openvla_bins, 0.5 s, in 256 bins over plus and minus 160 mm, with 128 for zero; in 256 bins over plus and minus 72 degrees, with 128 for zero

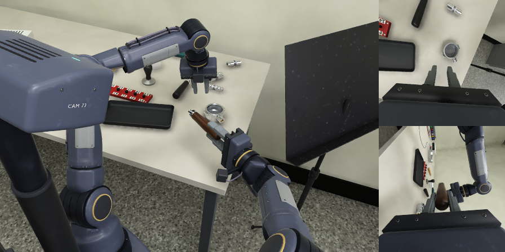R 63 13 880, -58 -56 60, 4 -75 -66, 29. L 39 -122 1057, 11 58 81, 99 -2 -12, 26. Base. Camera 761, 4 -75 -66

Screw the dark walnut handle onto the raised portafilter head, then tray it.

148 131 114 128 132 133 1 143 140 169 142 138 149 60 128 128 128
